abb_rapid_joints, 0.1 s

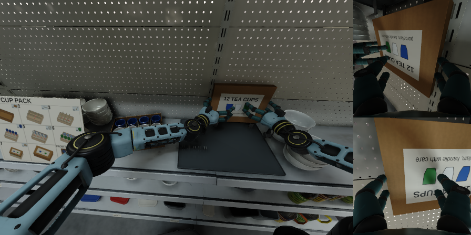R joints 72 104 -96 118 -51 -26 48, 530 -475 175, 100 -5 -8, 5 100 1, 100, tips 19 -58 131, 19 58 131, -19 58 131, -19 -58 131. L joints 78 -6 -97 72 -23 -27 18, 552 -287 180, 61 -79 -5, 79 61 -5, 100, tips 18 58 131, 19 -58 131, -19 -58 131, -19 58 131. Torso joints 767. Base. Head -8 42. Camera 136 -17 523, 73 -11 -67, -15 -99 0
T_ROB_R: MoveAbsJ [71.9,104.0,-95.8,118.4,-50.6,-25.8,47.7], vmax, fine, tool0;
T_ROB_R: g_MoveTo 99.8;
T_ROB_R: Set_thumb [18.5,-57.8,131.0];
T_ROB_R: Set_index [18.6,58.2,131.1];
T_ROB_R: Set_middle [-18.6,57.8,130.9];
T_ROB_R: Set_ring [-18.6,-58.4,131.0];
T_ROB_L: MoveAbsJ [77.8,-5.8,-97.1,71.9,-22.5,-27.2,18.2], vmax, fine, tool0;
T_ROB_L: g_MoveTo 100.1;
T_ROB_L: Set_thumb [18.5,58.4,131.0];
T_ROB_L: Set_index [18.6,-57.9,131.0];
T_ROB_L: Set_middle [-18.6,-57.9,131.0];
T_ROB_L: Set_ring [-18.6,58.2,131.0];
Set_torso [766.6];
Set_base [0.0,0.0,0.0];
Set_head [-8.5,42.1];

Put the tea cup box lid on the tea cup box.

T_ROB_R: MoveAbsJ [57.7,105.9,-72.9,128.8,-0.6,-22.6,6.9], vmax, fine, tool0;
T_ROB_R: g_MoveTo 83.9;
T_ROB_R: Set_thumb [18.5,-51.4,131.8];
T_ROB_R: Set_index [18.6,57.6,131.6];
T_ROB_R: Set_middle [-18.6,57.6,131.3];
T_ROB_R: Set_ring [-18.6,-50.7,132.7];
T_ROB_L: MoveAbsJ [90.5,5.6,-102.0,89.8,3.2,-31.2,15.5], vmax, fine, tool0;
T_ROB_L: g_MoveTo 84.3;
T_ROB_L: Set_thumb [18.4,52.9,132.3];
T_ROB_L: Set_index [18.6,-58.3,131.2];
T_ROB_L: Set_middle [-18.6,-58.2,131.2];
T_ROB_L: Set_ring [-18.6,51.3,132.5];
Set_base [0.0,-0.1,0.0];
